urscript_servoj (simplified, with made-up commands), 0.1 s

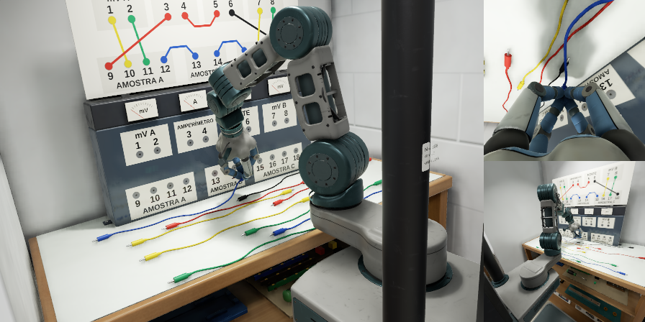R joints 1 -22 5 122 31 36 7, 609 -11 84, 34 -31 -89, 92 -8 38, 3, tips 0 -14 156, 13 0 157, 0 8 155, -9 0 155. Torso joints 582. Base. Camera -341 549 441, 83 -49 -28, -53 -84 -10
servoj([0.0111, -0.3801, 0.0835, 2.1300, 0.5370, 0.6239, 0.1270])
rq_move(250)
set_thumb([0.000, -0.014, 0.156])
set_index([0.013, 0.000, 0.157])
set_middle([0.000, 0.008, 0.155])
set_ring([-0.009, 0.000, 0.155])
set_torso([0.582])
set_base([0.000, 0.000, 0.0000])

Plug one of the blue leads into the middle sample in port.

servoj([0.0406, -0.4104, 0.0317, 2.1670, 0.4799, 0.6060, 0.0025])
rq_move(255)
set_thumb([0.000, 0.009, 0.142])
set_index([-0.022, 0.000, 0.132])
set_middle([0.000, -0.020, 0.133])
set_ring([0.020, 0.000, 0.133])
set_base([0.000, 0.000, -0.0004])
